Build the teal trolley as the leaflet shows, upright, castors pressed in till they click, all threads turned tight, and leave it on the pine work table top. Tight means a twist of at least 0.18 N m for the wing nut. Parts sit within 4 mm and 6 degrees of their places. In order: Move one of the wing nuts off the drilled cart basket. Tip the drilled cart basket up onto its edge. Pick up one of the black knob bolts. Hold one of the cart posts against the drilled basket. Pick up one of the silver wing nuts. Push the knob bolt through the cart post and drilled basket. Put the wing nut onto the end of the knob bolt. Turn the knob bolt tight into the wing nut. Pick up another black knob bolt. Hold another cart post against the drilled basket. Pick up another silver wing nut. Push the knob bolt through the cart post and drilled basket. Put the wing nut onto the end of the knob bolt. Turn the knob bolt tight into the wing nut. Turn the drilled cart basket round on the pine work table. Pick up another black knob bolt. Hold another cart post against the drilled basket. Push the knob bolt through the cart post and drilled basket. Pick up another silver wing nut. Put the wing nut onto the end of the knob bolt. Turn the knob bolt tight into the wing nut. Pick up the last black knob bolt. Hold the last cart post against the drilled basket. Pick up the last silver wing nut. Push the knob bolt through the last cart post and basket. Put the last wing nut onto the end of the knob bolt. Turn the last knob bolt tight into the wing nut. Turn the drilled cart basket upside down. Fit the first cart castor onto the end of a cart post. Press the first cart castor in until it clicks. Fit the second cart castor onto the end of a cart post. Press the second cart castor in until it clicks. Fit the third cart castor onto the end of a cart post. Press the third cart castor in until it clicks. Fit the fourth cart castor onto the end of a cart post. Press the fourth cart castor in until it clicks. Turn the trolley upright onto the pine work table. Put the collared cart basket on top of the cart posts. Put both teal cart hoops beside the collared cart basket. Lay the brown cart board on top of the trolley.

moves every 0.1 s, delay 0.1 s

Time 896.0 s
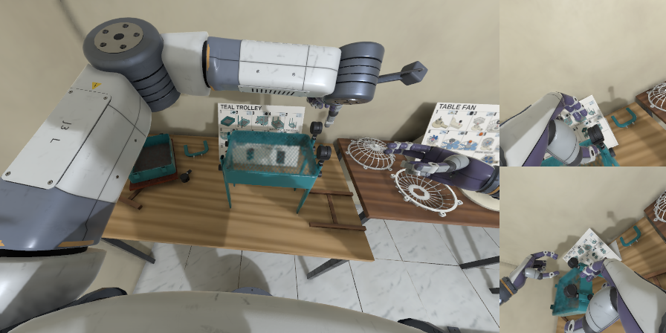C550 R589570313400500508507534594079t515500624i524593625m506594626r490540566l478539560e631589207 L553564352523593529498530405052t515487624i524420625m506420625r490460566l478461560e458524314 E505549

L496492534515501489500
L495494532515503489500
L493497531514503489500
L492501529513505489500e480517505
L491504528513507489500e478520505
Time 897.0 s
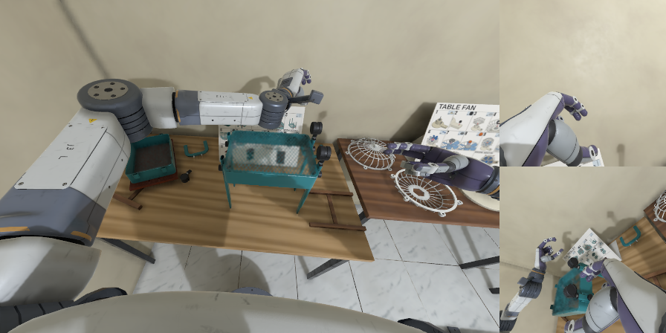C550 R589570313400500508507534594079t515500624i524593625m506594626r490540566l478539560e631589207 L544566384565555552495571430052t515487624i524420625m506420625r490460566l478461560e432549320 E505549

L478523513506517501500
L477522512505516503500
L478521510504516505500
L478521508503516507500
L478521507503515509500
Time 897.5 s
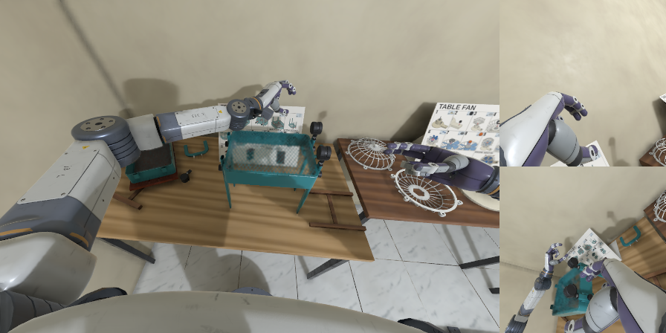C550 R589570313400500508507534594079t515500624i524593625m506594626r490540566l478539560e631589207 L533577389574556537473575440052t515487624i524420625m506420625r490460566l478461560e421562317 E505549

L477522507503515510500
L478520506503515510500
L477521505503514511500
L478521503503513512500e502507499
L478522502503513513500e504503501
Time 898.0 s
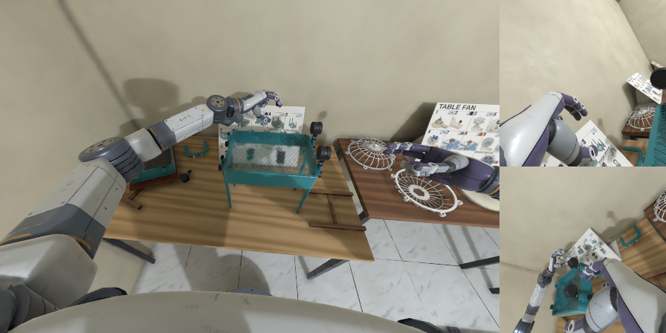C550 R589570313400500508507534594079t515500624i524593625m506594626r490540566l478539560e631589207 L519591392568570519441569458052t515487624i524420625m506420625r490460566l478461560e418575313 E505549

L479524502503513513500
L478525502503512514500
L477527500503511515500
L477528498503510515500
L477530497503510515500
